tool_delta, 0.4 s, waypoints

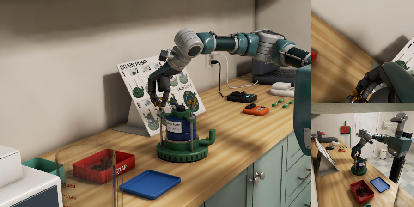R 5 345 1372, 0 100 0, -77 0 63, 8, tips 16 35 125, 24 58 126, 6 57 125, -10 43 57, -22 42 52. Camera 523, -1 25 97, 100 3 0

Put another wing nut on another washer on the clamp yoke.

R500501509500500500492t499510497i500494499m500496498r500500500l500500500
